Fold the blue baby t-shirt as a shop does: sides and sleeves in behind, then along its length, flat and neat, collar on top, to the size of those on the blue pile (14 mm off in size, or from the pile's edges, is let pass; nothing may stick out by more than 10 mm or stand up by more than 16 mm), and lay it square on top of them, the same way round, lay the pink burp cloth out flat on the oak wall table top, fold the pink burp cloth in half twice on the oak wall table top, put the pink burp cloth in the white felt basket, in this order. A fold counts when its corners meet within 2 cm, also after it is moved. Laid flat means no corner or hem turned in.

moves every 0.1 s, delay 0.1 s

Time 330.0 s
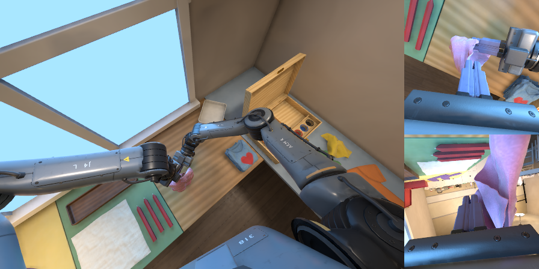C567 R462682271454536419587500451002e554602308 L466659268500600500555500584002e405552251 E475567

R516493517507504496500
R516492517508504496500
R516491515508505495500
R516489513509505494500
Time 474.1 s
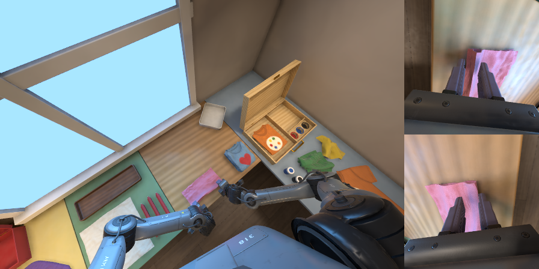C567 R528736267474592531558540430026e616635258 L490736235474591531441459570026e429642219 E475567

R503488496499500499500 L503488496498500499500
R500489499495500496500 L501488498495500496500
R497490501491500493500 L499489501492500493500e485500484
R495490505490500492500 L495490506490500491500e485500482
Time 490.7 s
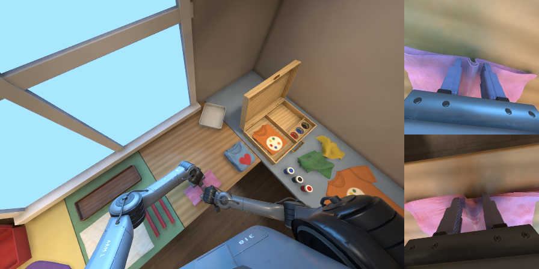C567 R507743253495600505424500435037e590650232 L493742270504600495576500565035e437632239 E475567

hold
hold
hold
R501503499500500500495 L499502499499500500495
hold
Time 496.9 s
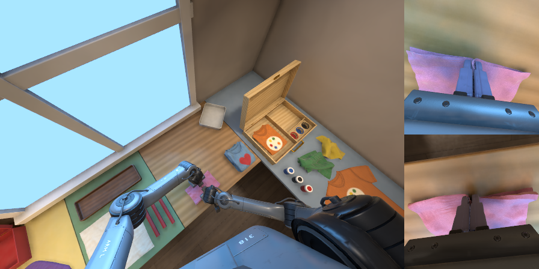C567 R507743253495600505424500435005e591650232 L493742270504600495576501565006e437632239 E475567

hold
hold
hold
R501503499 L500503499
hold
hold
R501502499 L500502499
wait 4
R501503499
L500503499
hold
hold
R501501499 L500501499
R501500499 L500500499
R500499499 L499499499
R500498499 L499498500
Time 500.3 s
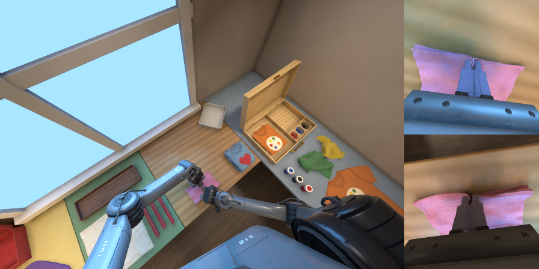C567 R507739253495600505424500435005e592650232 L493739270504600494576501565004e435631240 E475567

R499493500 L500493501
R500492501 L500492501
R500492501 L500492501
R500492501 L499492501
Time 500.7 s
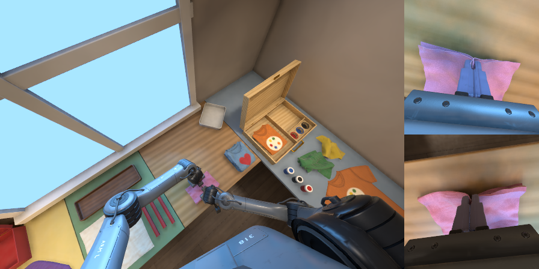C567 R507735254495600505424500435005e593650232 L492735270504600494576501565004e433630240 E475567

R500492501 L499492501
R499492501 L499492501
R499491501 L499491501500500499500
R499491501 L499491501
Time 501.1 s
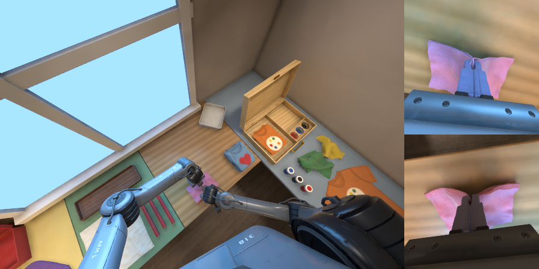C567 R507732254495600505424500435005e594649232 L492732271504600494576500565004e432629241 E475567

R499490501 L499490501
R500490501 L500490501
R499490501 L499490502
R498489502 L498489503
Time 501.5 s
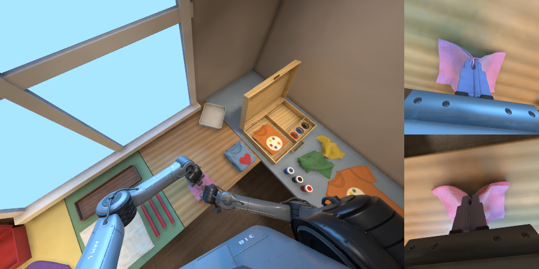C567 R507727254495600505424500435005e595649233 L492727271505600494576500565004e429628241 E475567

R498487504501499500500 L497487503500499500500
R497486505501498500500 L496486503500498500500
R497486506500498500500 L495486504499497500500
R496486506500497500500 L495486505499497500500
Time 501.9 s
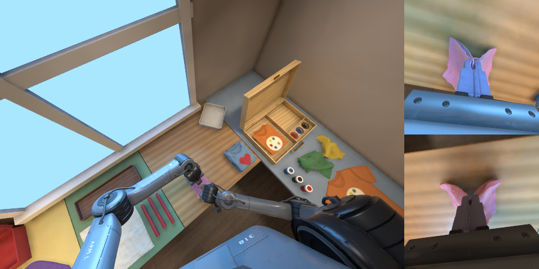C567 R506721256495600506425500433005e595649234 L490721273505600494575500567004e427626242 E475567

R497487507500496500500 L494487506500496500500
R497488508500496500500 L494488505500496500500
R496491507500495500500 L494490505500496500500
R496493508500495500500 L493493505500495500500
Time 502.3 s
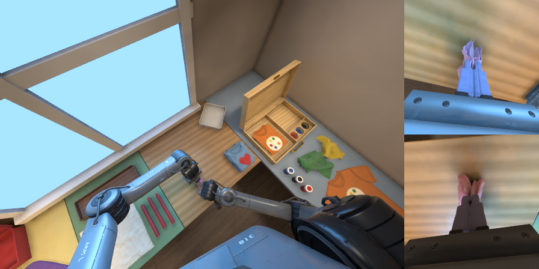C567 R504716259494600506429500430005e594649233 L488716275506600494571500570004e425624242 E475567

R497495509500494500500 L493496505500493500500
R497497509500492500500 L493497505500492500500
R497498510500490500500 L493498504500490500500
R498499511500489500500 L492498504500489500500
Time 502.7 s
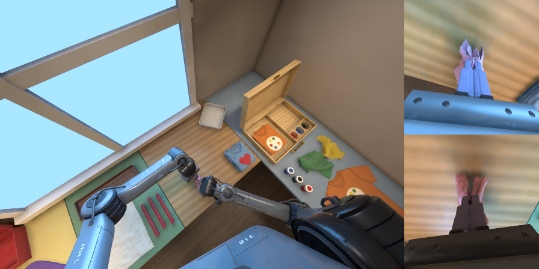C567 R503714263493600505438500422005e591650230 L485714277506600495562500578004e422623242 E475567

R498499512500487500500 L492498504500487500500
R498498513500485500500 L492498504500485500500
R497498514500485500500 L492499503500484500500
R497499514500484499500 L492499502500483500500
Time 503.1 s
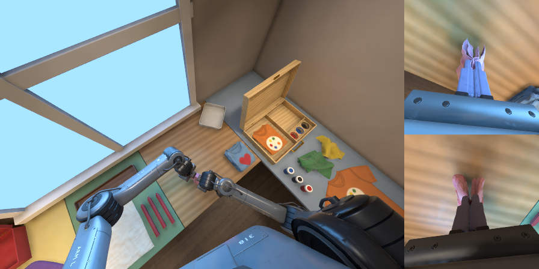C567 R502713268492600503453499412005e587651227 L482713279507600496547500588004e420624240 E475567

R497499514500483499500 L492499501500483500500
R497499515500483500500 L493499502500484500500
R496499515501484501500 L494499502500484500500
R496499514501485500500 L494499502500484501500
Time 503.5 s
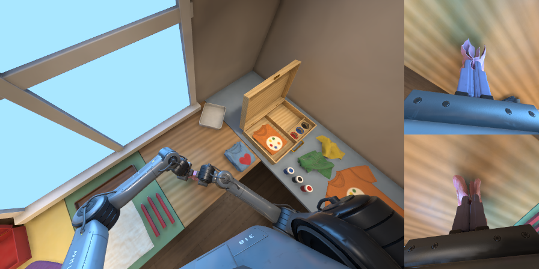C567 R500713275492600501480500402005e579652225 L478712280508600498521500598004e417625236 E475567

R496499513500485500500 L495500501500485501500
R496499512500486500500 L495500501500486500500
R496500511500487500500 L495500501500486500500
R496500512500488500500 L496500501500487500500
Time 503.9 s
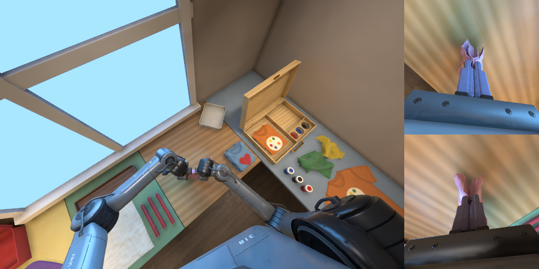C567 R499712280492600500500500400005e574653226 L476712280508600500501500600004e416626234 E475567

R496500511500488500500 L497500501501488500500
R496500510500488500500 L497501500501488500500
R495500510500488500500 L497501500500488500500
R495501509500488500500 L498500501500488500500
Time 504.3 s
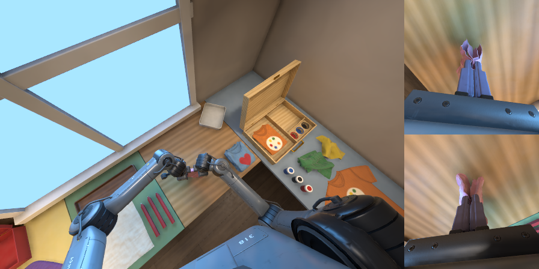C567 R497712285492600498518500402005e568653228 L474712280508600502481500598004e415627232 E475567

R496501510500489500500 L498500501500489500500
R496500509500489500500 L498501501500489500500
R495500508500490500500 L498501501500489500500
R495501508500490500500 L499501501500490500500
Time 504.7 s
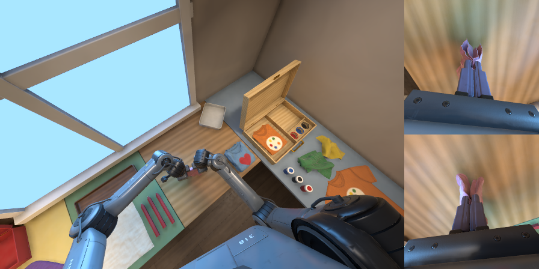C567 R495713289492600497536500407005e563653231 L473713281507600503465500593004e415628230 E475567

R496501507500490500500 L499500500500490500500
R496500507501491500500 L499501500500490500500
R496501507500492500500 L499501500500491500500
R496501507500492500500 L500501501500492500500
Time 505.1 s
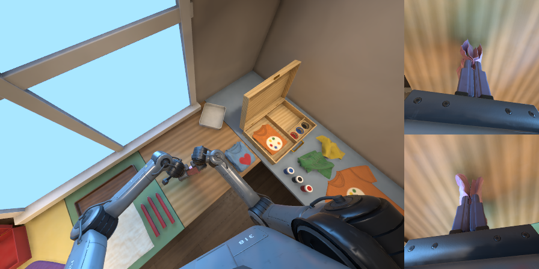C567 R493713292493600496549500413005e560653235 L473713281507600504450500587004e415630229 E475567

R496500506500492500500 L500500501500492500500
R497500505500492500500 L500501501500493500500
L500501500500496500500
R499501501
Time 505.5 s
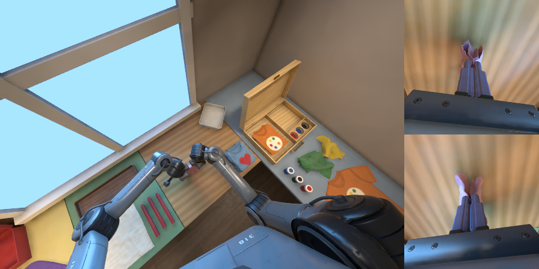C567 R491713295493600495560500420005e557653238 L473713281506600505441500580004e415631228 E475567

hold
R500500500
hold
hold
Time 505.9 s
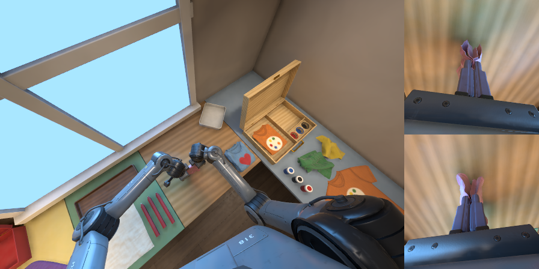C567 R491713295493600495560500420005e556653238 L473713281506600505440500580004e415631228 E475567

hold
hold
hold
hold
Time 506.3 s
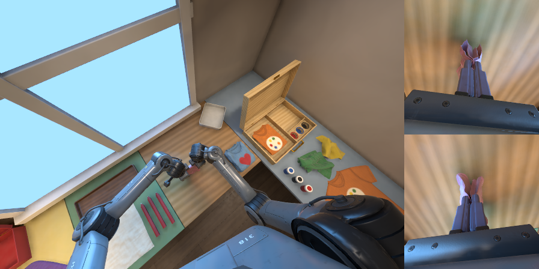C567 R491713295493600495560500420005e556653238 L473713281506600505440500580004e416631228 E475567

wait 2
R500501500 L500501500
R500503499501500500500 L500503499
R501504499 L501504499501499501500
R502505498501500501500 L501505498
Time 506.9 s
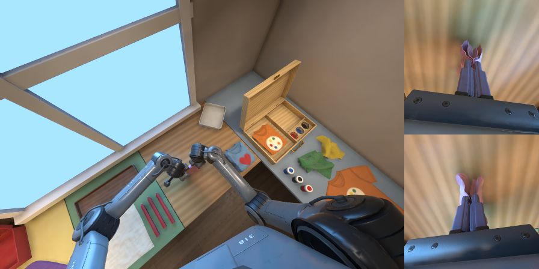C567 R491714295493600495560500420005e557653239 L473714281506600505440500580004e416631228 E475567

R502505498 L502505497501500500500
R502505497501500501500 L502505497501500501500
R502506496 L502506497502500501500
R504507496501500501500 L504507497502500501500
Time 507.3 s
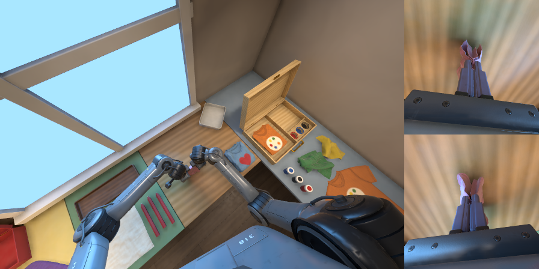C567 R492717294492600497560502420005e561653239 L473717280505600507440497580004e416632226 E475567

R504508495502500502500 L504507494
R506508494 L505507493501499501500
R507508492502500501500 L506508492502499502500
R507508490502500502500 L507509490503500502500
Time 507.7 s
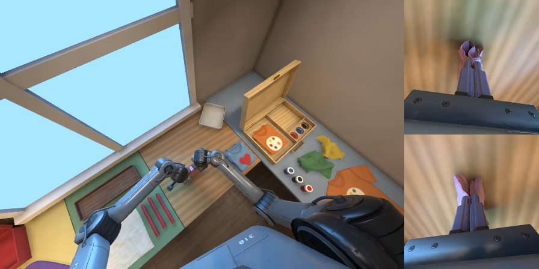C567 R494720292490600499560505420005e566654239 L475719278503600509439495579004e416633225 E475567

R509509488502500502500 L509509489503500502500e500503496
R509509488503500502500 L509509488
R509511488503500502500 L509510489502500502500
R509512488503500502500 L510512488503500502500
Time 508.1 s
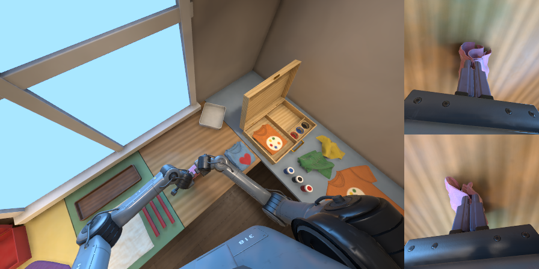C567 R497724286487599503560510421005e579653240 L479724273500599512439490579004e418635222 E475567

R510513487503500502500 L510513486504500502500
R511513487503500503500 L510513486504499502500
R511514486503500503500 L511514486504499503500
R511514486503500503500 L511514486504500503500
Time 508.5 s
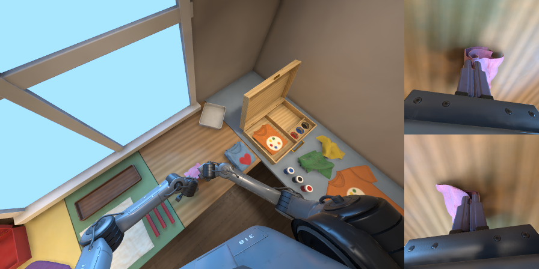C567 R501729281484598507559515421005e588651242 L483729267497598517440485578004e418637220 E475567

R510512487504500503500 L510512487503500503500
R510511487504500503500 L509511488503500503500
R510511488504500503500 L509511488504500503500
R509510489503500503500 L508510488504500502500
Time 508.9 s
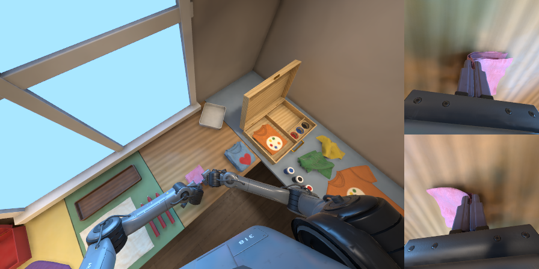C567 R506735275480597513558522422005e597648245 L488735262493597522440478577004e421639219 E475567

R508509490503500502500 L507509490504500502500
R507508491503501502500 L507507492503500502500
R506506492502500502500 L506506492502499502500
R505504493502500501500 L505504493
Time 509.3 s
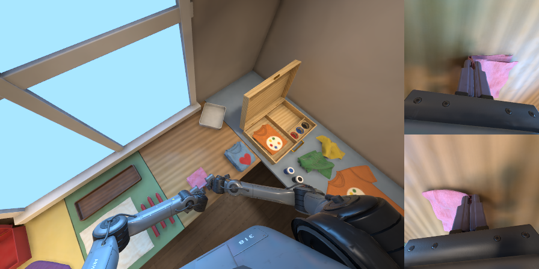C567 R510739270476595518557529423005e603645246 L491739257489595528441471576004e425640221 E475567

R504503495 L504503494501500501500
R503503495 L503503495
R503503496500500501500 L503503496
R503502496 L503503496500500500500
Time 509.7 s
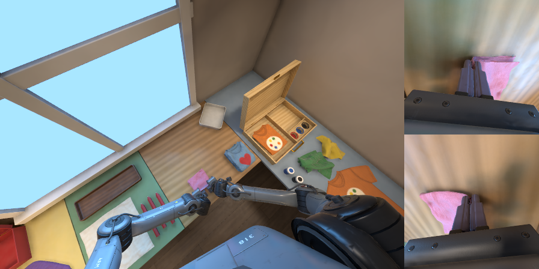C567 R511740268475595519556530423005e604645245 L493740254487595529441469575004e427640221 E475567

R503501496 L503503496
R502501497 L502503496
hold
hold
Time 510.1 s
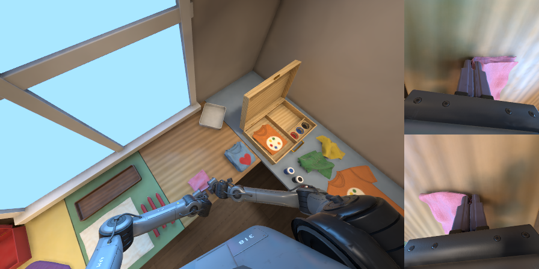C567 R512741267475595519556531423005e605645245 L494741253487595530442468575004e427641221 E475567

hold
R501499499 L502500497
R501498499500500500523 L501499498499500499524
R500498500 L500499499
R498497502 L498499502
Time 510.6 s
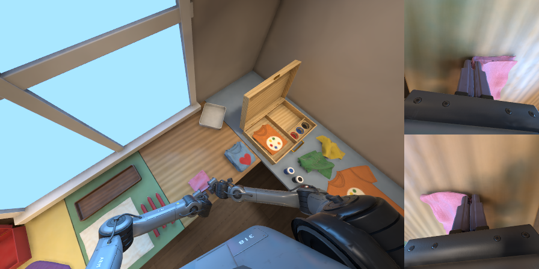C567 R512740267475595519556531423005e605645245 L494740253487595529441469575004e427641221 E475567

R497497504 L497499503500500500500
R497498504 L497498504
R498498502 L499497502
R499497500 L500496500
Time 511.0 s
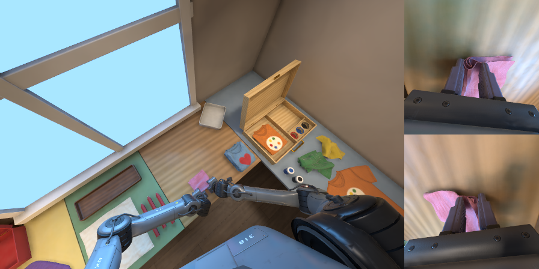C567 R511739268475595520556531423028e605645246 L493739254487595529441469575028e426640221 E475567

R501495499 L501495498
R502493499 L502494497
R502492498 L502493497
R502491498 L502493497
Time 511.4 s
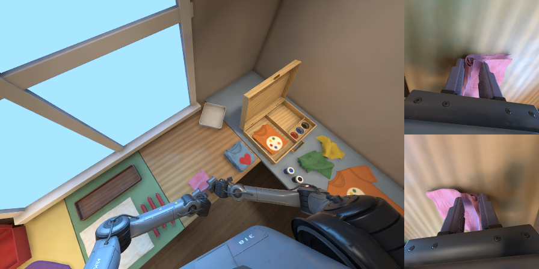C567 R512737268475595519556531423028e606644246 L493737254487595529441469575028e425640220 E475567

R502492498 L502492497
R503492499 L501492498
R502492498 L500493498
R502493499 L500493499e498499500
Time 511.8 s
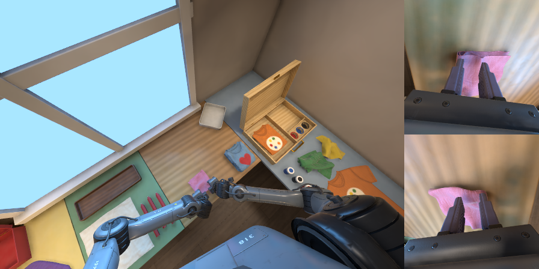C567 R513733267475595519556531423028e609643246 L494733252488595529441469575028e424640218 E475567

R502495499500500499500 L499493499499502500500
R502496500499500498500 L498493499498504500507
R501497499498500497500 L494493497496507500500
R502497499497500496503 L490493497494509499512
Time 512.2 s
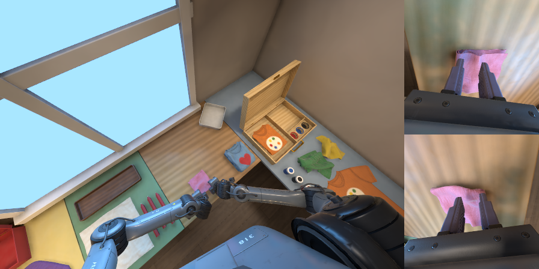C567 R514731267477595519557529423028e609642245 L493730252489595528445471578028e421640217 E475567

R502498499497500496500 L485494498493510499500
R502498499496500496504 L483494499493510500505
R503499499496500495500 L482495500493510500500
R503499500497500495504 L482496501493511499506
